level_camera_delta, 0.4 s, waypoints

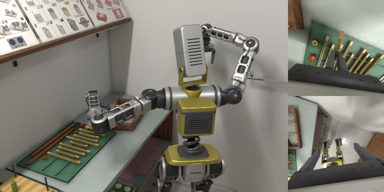R 370 526 1634, 0 100 0, 100 0 7, 110. L -299 853 1391, -1 100 -1, -26 -1 -97, 11. Base. Camera 960, 0 42 91, 100 1 0

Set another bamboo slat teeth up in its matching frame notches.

R500500500 L593500615501491500489
